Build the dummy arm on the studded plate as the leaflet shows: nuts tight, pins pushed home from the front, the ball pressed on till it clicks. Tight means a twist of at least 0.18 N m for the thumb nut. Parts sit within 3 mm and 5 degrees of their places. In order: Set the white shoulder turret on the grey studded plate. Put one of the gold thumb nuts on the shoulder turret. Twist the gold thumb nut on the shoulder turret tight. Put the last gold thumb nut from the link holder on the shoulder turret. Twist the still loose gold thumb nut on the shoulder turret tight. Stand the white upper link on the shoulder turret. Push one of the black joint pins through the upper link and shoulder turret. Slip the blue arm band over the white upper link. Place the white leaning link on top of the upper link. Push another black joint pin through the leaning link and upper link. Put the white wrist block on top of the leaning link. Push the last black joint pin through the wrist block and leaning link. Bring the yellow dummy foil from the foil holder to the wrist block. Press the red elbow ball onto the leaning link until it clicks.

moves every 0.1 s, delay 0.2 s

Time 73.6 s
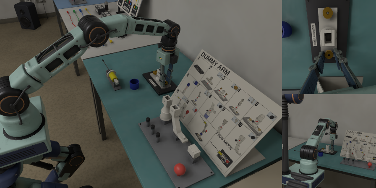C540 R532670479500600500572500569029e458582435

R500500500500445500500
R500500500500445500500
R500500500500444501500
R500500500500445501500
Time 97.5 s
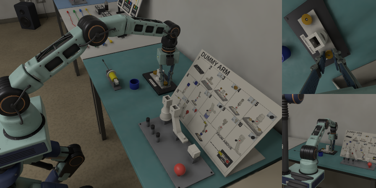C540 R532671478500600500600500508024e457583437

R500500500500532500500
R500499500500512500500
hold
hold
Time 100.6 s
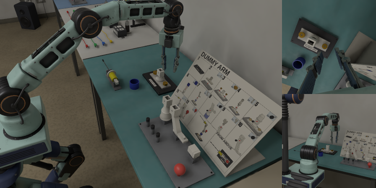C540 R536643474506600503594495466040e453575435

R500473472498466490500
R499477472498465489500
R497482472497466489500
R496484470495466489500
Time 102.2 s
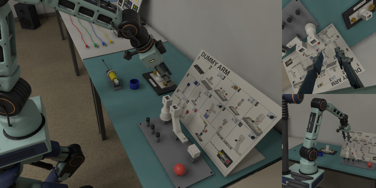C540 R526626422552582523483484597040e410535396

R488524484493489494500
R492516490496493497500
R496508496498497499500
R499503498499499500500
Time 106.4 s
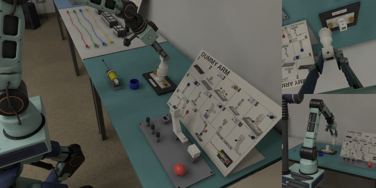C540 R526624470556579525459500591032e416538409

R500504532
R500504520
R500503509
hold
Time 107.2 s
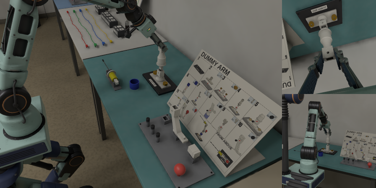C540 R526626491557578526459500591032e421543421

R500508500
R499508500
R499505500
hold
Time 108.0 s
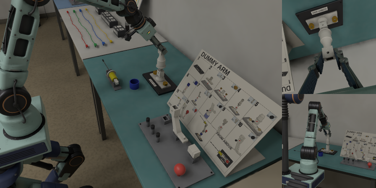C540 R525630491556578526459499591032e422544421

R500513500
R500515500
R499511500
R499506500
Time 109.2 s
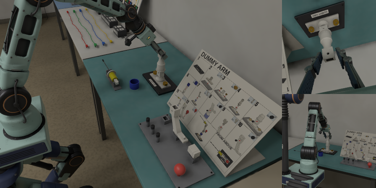C540 R525636491557578526459500591046e423545423

R497494498
R492488496
R485479493
R481474490498499500484
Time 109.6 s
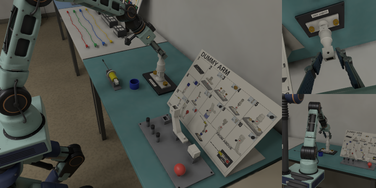C540 R525634490557578526459499591046e422544423

R480475484494495499500
R483483478488491498500
R487494471480486496500
R491504466475481496500
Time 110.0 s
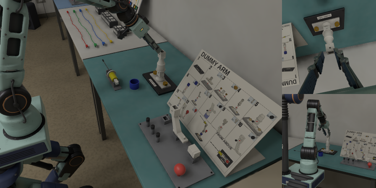C540 R517624485557579524455506589030e414539416

R493512463472479496500
R493515462471479497500
R492516463471478498500
R492518461471477499500
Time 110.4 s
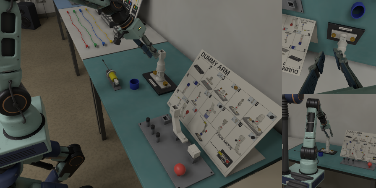C540 R513627470557581510434538564030e410537411

R493519461470478501500
R493519462470478502500
R492520462470478503500
R492520461471478504500
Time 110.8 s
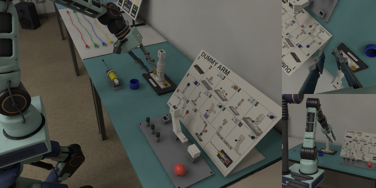C540 R509634453557582494420557517030e408536410

R492521462471478505500
R493522462471479507500
R493522463471480508500
R492524463472480509500
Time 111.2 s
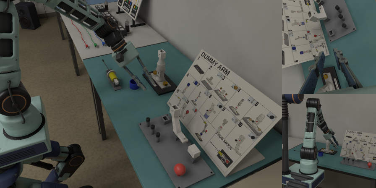C540 R506644436557579477420548465030e408536409

R492525464473481509500
R493524468475483509500
R495520477482488507500
R497513485489493504500
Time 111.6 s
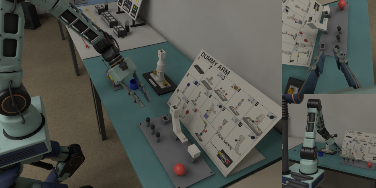C540 R503654420556574462432515428030e413538412

R499506493495497502500
hold
hold
R500500500500500500500
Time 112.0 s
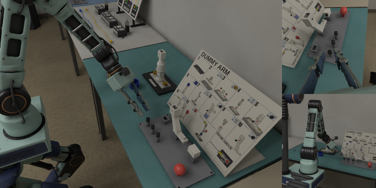C540 R502659415556571457439500421030e417540415

hold
R500501499
R503504498
R506508495
R509512493
R510513492
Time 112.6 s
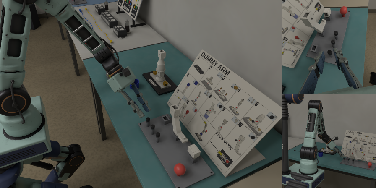C540 R503660414556571457439500421030e417540415

R508510494
R504506497
R502502499
hold
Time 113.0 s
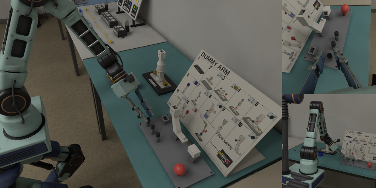C540 R506665411556571457439500421030e422543418

hold
R500500500500500500478
hold
hold
hold
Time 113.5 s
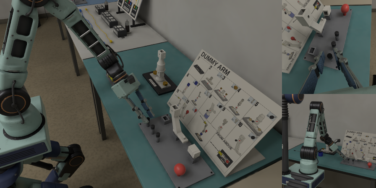C540 R507665411556571457439500421027e423543418

hold
hold
hold
hold
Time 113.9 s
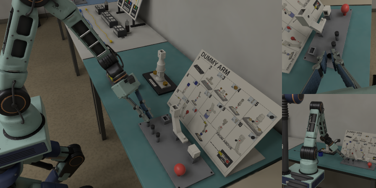C540 R507665411556571457439500421015e423543418

R500495500
R500489500
R500480500
R499474501501501500500
R494471505505503497500
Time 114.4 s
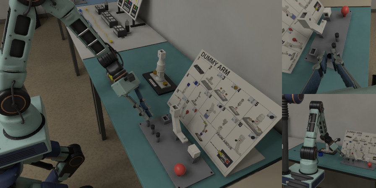C540 R507662411556571457439500421015e421542417

R489472510509507495500
R486478518516512492500
R487485526523516489500
R489492532527519488500
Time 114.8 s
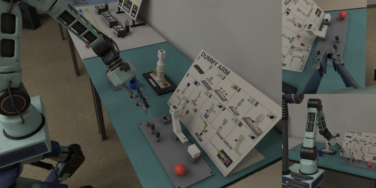C540 R503650414557572461434512426015e412537410

R492497536528520488500
R496500538529520489500
R498502539529520490500
R499504539530520491500
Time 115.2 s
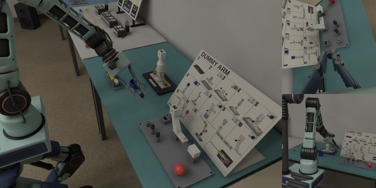C540 R499647428561575473423549459015e405535407

R500506540530520492500
R502507541531520494500
R503508541531520495500
R504510541531520495500
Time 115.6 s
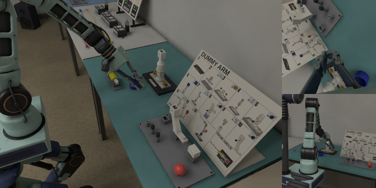C540 R499649445565575488425566509015e406536410

R506511543531520496500
R508513544531519498500
R511516543531519498500
R514519540528517499500
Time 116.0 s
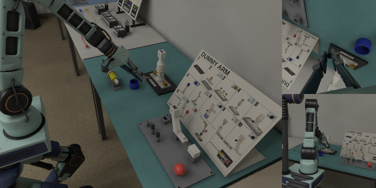C540 R501653464567574502439554559014e410538417

R516521537525514500500
R513517526517509500500
R510511516510505500500
R505504507505502500500
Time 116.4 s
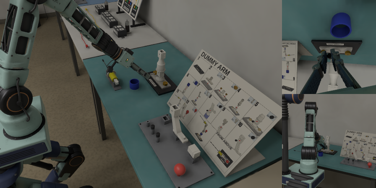C540 R507662480569571513457526587014e417545429

R502501502
hold
hold
R502500501
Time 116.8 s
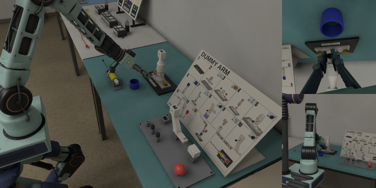C540 R508664483570570516460520589014e420547432

R505500502500500499500
R507500503
R507500503
hold
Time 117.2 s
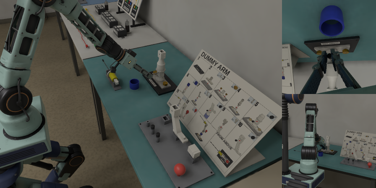C540 R510664484570569516460520589014e421548432

hold
hold
R505500502
R510500504
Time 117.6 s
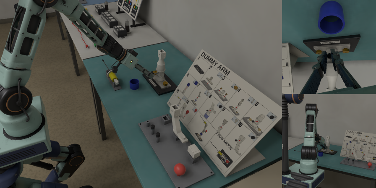C540 R511664485570569516460520589014e422548433

R512500505
R512499505
R510500505
R507500504
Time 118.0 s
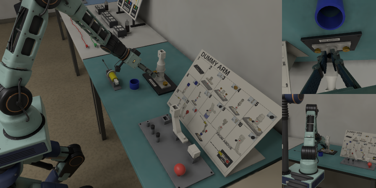C540 R515664486570569516460520589014e423550434

R504500502
hold
hold
R501500500500500500514
R501500500500500500513
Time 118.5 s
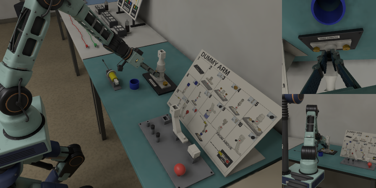C540 R518664488570569516460520589014e425551435

hold
hold
hold
hold
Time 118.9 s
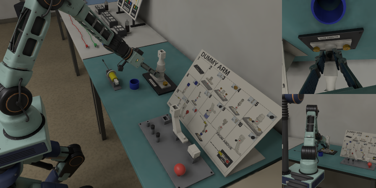C540 R518664487570569516460520589028e425551435

hold
hold
R495496499
R490491498
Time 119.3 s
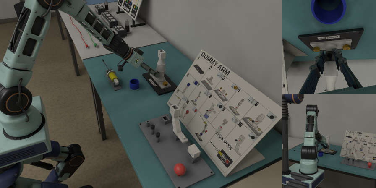C540 R518664488570569516460520589028e425551435

R481483496
R474478494501501501540
R468480492503502504540
R464488490504502506540
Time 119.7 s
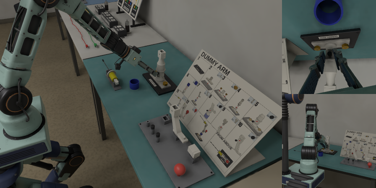C540 R514660487570569516460520589028e421548432

R461499488505503507534
R459508488506504508500
R462517489506504509500
R466521490505503508500
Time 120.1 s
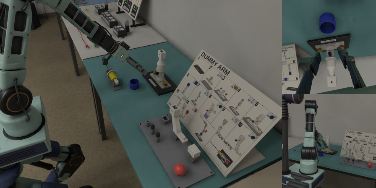C540 R498654482566573518462512592063e412541423

R477519493504503506500
R487514496
R495508498
R498503499500500501500
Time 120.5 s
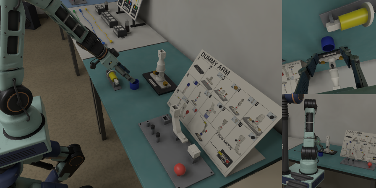C540 R484661478559578521466501594070e408539420

hold
hold
R506507502
R511514504
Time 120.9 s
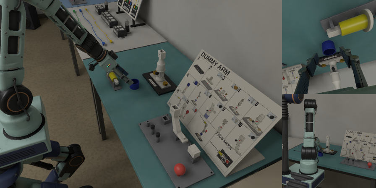C540 R483663478558579521466500594071e409539420

R515521505
R516521505
R513517505
R508511503
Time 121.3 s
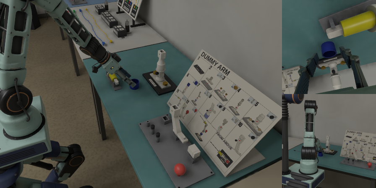C540 R487669479558579521466500594071e414542425

R503504501
R501501501
hold
R500500500500500500471
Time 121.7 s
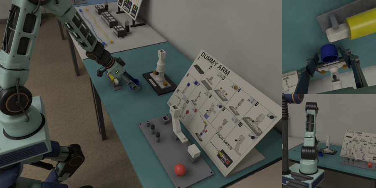C540 R491674480558579521466500594071e419545429

hold
hold
hold
hold
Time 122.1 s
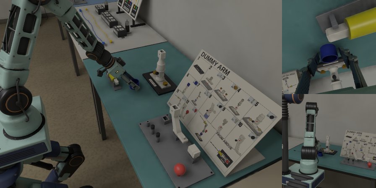C540 R491674480558579521466500594060e419545429

hold
hold
hold
R500495500
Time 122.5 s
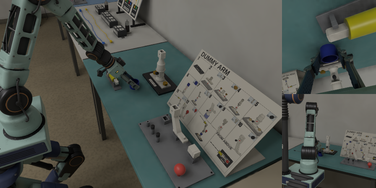C540 R491674480558579521466500594050e419545429

R500489500
R501479500
R503470501
R506459501
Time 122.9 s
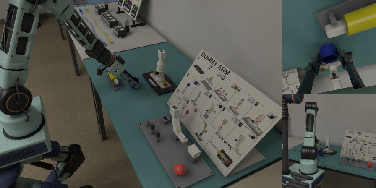C540 R491671480558579521466500594050e417544428

R508454502
R511453503
R514454504
R516455505
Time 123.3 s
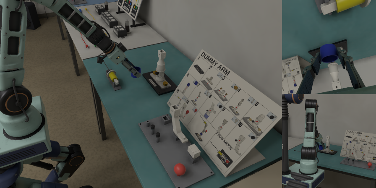C540 R494653481558579521466499594050e411539419

R519457505
R522458506
R525458508
R527462508
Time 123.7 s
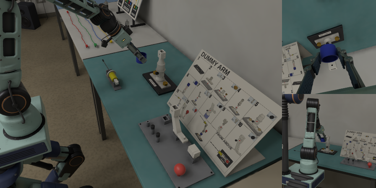C540 R501633483558579521466500594050e409537411

R530467509
R533477509
R533490510
R529507508
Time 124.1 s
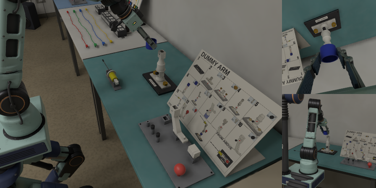C540 R513618487557579521466500594050e413538412

R522519507
R514521504
R506515502
R501507500
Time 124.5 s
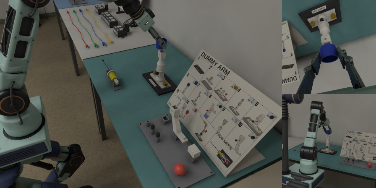C540 R525622491557579521466500594050e422542417

R500503500
R500500500
hold
hold
hold
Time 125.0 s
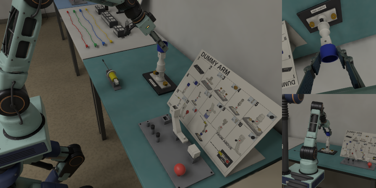C540 R525625491558579521466500594050e424544418

R499502500
R499505500
R499505500
R499505499
R500504499
